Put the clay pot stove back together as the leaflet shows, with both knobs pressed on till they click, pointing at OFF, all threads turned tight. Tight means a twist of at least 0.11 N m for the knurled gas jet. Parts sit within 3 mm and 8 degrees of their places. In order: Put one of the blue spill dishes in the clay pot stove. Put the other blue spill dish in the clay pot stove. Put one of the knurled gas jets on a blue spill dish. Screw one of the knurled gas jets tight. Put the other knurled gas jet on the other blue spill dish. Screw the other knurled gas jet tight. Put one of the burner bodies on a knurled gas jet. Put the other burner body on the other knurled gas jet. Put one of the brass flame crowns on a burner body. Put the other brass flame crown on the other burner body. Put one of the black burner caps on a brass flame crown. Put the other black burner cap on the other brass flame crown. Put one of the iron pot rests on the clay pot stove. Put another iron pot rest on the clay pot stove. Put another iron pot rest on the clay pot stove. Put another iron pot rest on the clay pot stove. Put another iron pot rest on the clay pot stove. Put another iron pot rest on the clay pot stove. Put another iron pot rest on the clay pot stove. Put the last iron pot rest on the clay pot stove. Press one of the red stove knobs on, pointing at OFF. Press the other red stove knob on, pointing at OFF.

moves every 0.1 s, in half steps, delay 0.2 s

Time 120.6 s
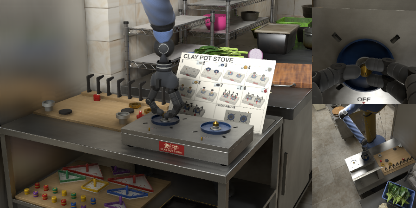C517 R505643684500600500569500427007t500483658i515511659m485515660e482490600

R500498500500594500500
R500498500500594500500
R498496498500594498500
R498498498500594498500
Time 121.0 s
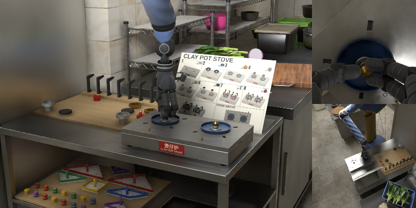C517 R505644684500600500505500400007t500483658i515511659m485515660e482490600

R498498498500594500500
R498496498500594500500
R498496498500594500500
R498498498500594500500
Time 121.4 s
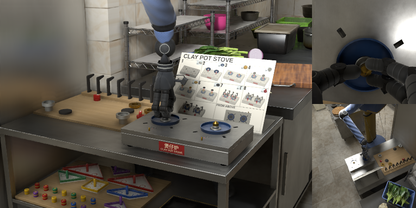C517 R505644684500600500438500421007t500483658i515511659m485515660e482490600

R496498497500594498500
R496496497498594498500
R496496497498592500500
R496498497500594500500
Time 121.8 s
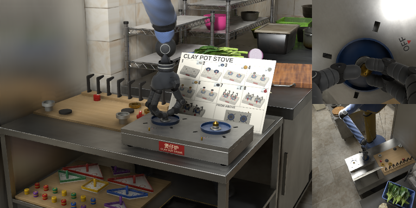C517 R506644683500600500404500472007t500483658i515511659m485515660e482490600

R496498497500594500500e502514502
R496496497500594500500
R496496499500592500500
R496498499498594500500
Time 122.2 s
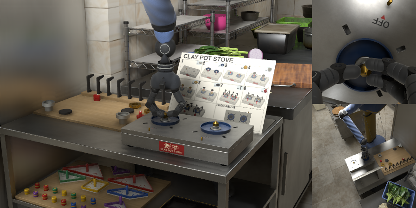C517 R505644683500600500413499549007t500483658i515511659m485514660e482490599

R496498499498594500500
R496498499500594500500
R496498499500594498500
R496496499498594500500
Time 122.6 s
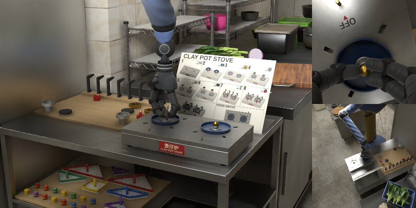C517 R505644683500600500457500590007t500483658i515511659m485514660e482490599

R496496501500592500500t500507498i500498500m500491495
R496498501500594500500
R496498501500594500500
R496498501500592500500
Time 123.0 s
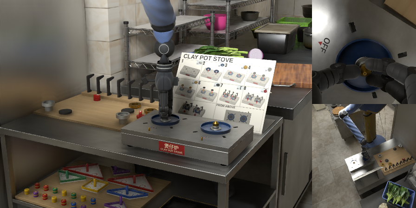C517 R505644683500600500535500594007t500483658i515510659m485514660e482490599

R496498501500592500500
R496498501500594500500t500504499i500499500m500495498
R496498501500594500500t500499500i500499500m500499500
R496498501500578500500t500498500i500502500m500501500
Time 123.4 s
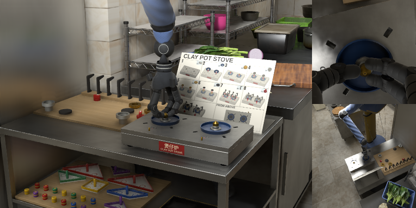C517 R504644683500600500582500557007t500483659i515510659m485514660e482490599

R498498502500544500500t500497500i500503500m500503500
Rt500496500i500505500m500504500
Rt500495500i500509500m500505499
Rt500497500
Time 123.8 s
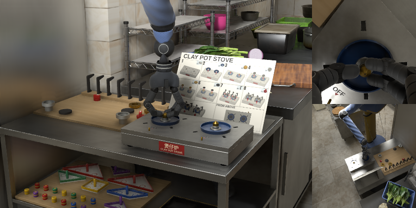C517 R504644684500600500599500514013t500480659i515513659m485517661e482491599

R497496495500498500500t500500499i500505501
R497496495500470500500t500501500
R499498496500432500500
R499498496500410500500
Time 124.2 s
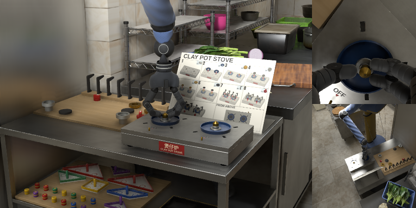C517 R504644684500600500599500517021t500477658i515520660m485521660e482490599

R498496498500404500500m500499500
R498494498500404500500
R499496496500404500500
R499496496502404500500e502512500
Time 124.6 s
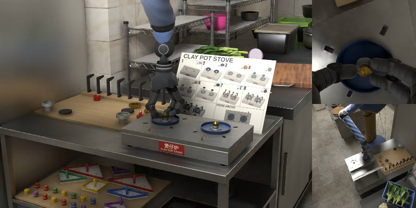C517 R504644684500600500567500575020t500478659i515520660m485521660e482490599

R498496498502404500500
R500496498500402500500
R499498496500402500500
R498498498500404500500
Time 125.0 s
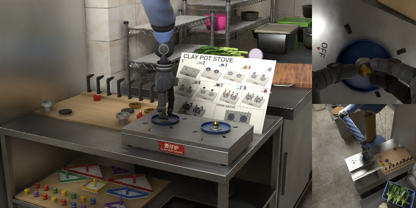C517 R505644683500600500500500600020t500478659i515520660m485520660e482490599

R500496498500404500500
R500496500500404500500
R500496500500404500500
R500496498500404500500
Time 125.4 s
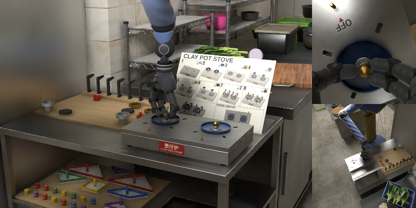C517 R505644683500600500427500569020t500478659i515520660m485520660e482490599

R500496500502402500500
R498496500502402500500
R498496500500404500500
R498496500500404500500
